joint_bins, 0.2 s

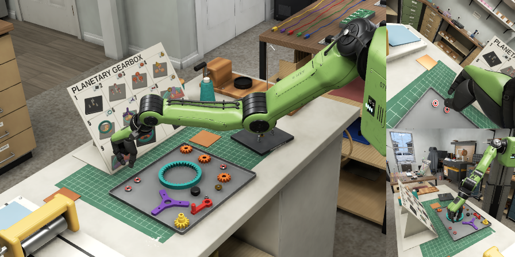R joints 37 27 61 -70 37, 632 -463 102, 0 0 -100, 67 -74 0, 4, tips 15 33 124, 16 60 125, 6 44 74, -10 40 66. Torso joints 815. Base. Camera 736 970 1060, -18 -84 -52, -97 24 -6

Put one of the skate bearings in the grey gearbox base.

125 125 115 146 126 12 128 128 128 128 128 128 128 128 128 128 128 128 128 128 128 128
